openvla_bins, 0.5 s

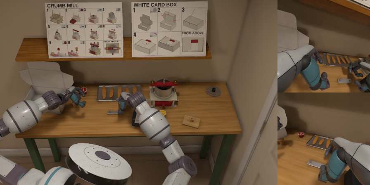R -122 97 1943, -41 64 65, 0 -72 70, 23, tips 24 28 133, 25 88 135, 9 54 93. L -323 45 1874, 69 42 58, 19 67 -71, 22, tips 24 -28 133, 25 -88 135, 9 -54 93. Base. Camera 2303, 1 -72 -69

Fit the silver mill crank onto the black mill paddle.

107 155 155 127 126 127 49 128 128 128 128 128 128 128 128 128 128 128 128 128 128 128 48 128 128 128 128 128 128 128 128 128 128 128 128
